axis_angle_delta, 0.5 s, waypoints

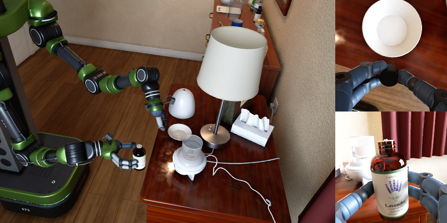R 697 -327 812, 98 -19 1, -19 -98 3, 40, tips 0 -29 145, 12 28 146, -12 28 146. L 757 -114 803, 31 5 -95, 23 -97 2, 16, tips 0 16 143, 12 -15 145, -12 -18 146. Camera 865 -999 1596, -8 78 -62, 98 16 7

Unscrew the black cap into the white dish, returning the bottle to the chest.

right position: 6.1 -0.5 -0.1; rotation: 0.57 0.13 -0.81 4.4; gripper: 2.5; thumb: 0.0 3.1 -1.1; index: 0.0 -2.5 -0.8; middle: 0.0 -2.5 -0.9
left position: 6.0 2.5 -0.3; rotation: 0.20 -0.66 -0.72 4.2; gripper: 0.1; thumb: 0.0 -2.5 -1.3; index: 0.0 1.9 -0.9; middle: 0.0 2.3 -1.0
